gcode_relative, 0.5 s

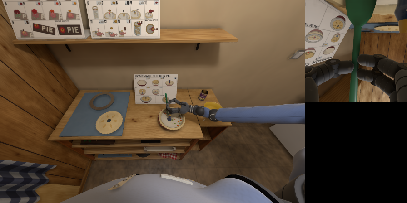R 687 -125 166, 35 93 -13, -94 35 0, 5, tips 0 -16 159, 15 12 160, -15 12 161. Base. Head 0 49. Camera 134 -8 836, 66 0 -75, 0 -100 -1

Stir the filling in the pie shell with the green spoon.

G91 G1 X-53.6 Y24.0 Z-0.8 A0.0 B0.0 C0.0 S0.0
